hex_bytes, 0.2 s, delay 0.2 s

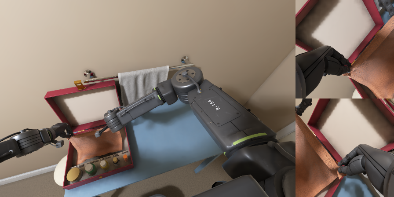R -192 549 343, -5 100 8, -54 -9 84, 0, tips 13 29 106, 22 40 105, 3 40 105, -8 36 47, -18 35 43. L -387 549 281, 0 100 9, 4 9 -100, 0, tips 12 -34 105, 22 -44 106, 3 -44 105, -9 -36 47, -18 -35 42. Base. Camera 719, 0 72 70, 100 0 0

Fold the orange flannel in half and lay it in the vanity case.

7C48C59037CE8027FFFFF8008008008008008008008008008008008008008008007C67398F6835811805FFF800800800800800800800800800800800800800800800800800800
